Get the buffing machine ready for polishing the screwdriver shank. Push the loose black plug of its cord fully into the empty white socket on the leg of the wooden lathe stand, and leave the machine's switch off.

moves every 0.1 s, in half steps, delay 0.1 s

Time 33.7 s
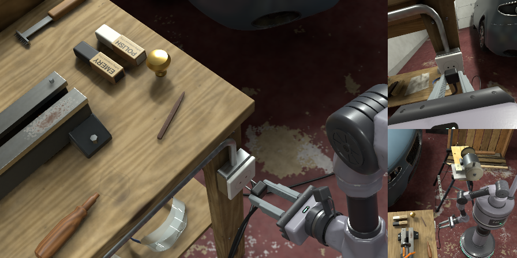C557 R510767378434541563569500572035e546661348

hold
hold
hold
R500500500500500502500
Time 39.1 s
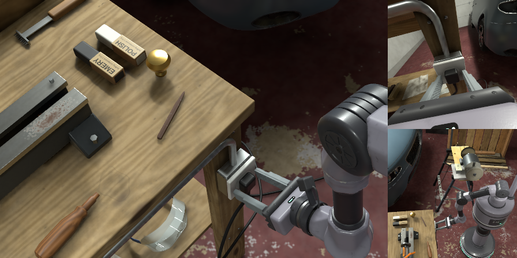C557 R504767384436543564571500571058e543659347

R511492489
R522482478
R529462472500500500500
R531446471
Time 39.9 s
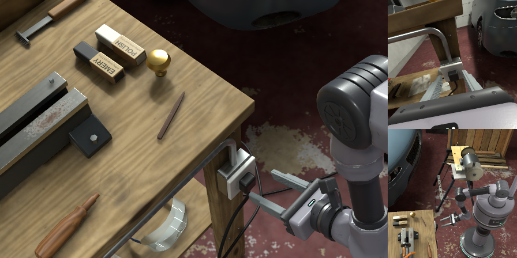C557 R513754375436544563571500571058e542648352

hold
hold
hold
hold
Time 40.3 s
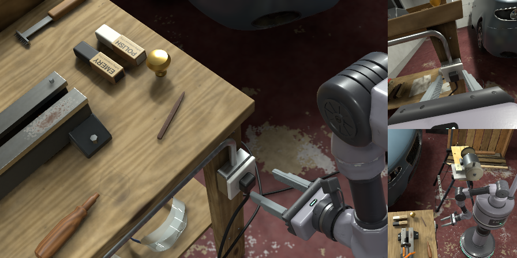C557 R513753375436543564571500571058e542648352

hold
hold
hold
hold
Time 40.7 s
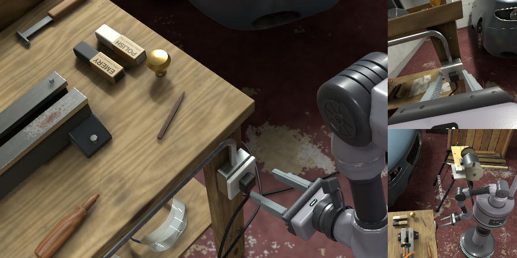C557 R513753375436543564571500571058e542648352

hold
hold
hold
hold
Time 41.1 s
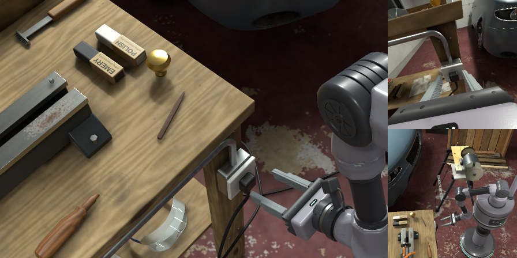C557 R513753375436543564571500571058e542648352

done
